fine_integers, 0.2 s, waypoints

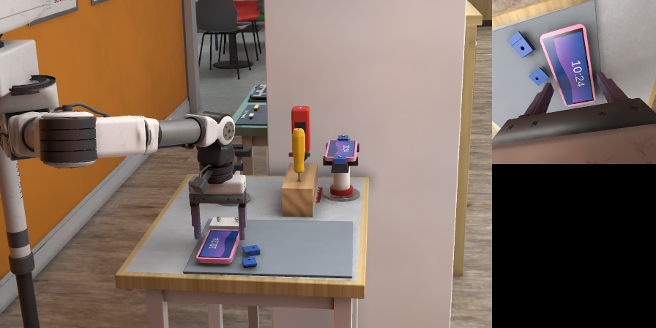R 627 -1 42, 0 0 -100, -100 3 0, 83. Base. Camera 859 -1476 665, -11 95 -30, 99 11 -3
62663,-80,4214,21846,-22574,63,8306,0,0,0

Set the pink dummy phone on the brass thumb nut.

62663,-80,2614,21984,-22495,268,8306,-64,-74,5
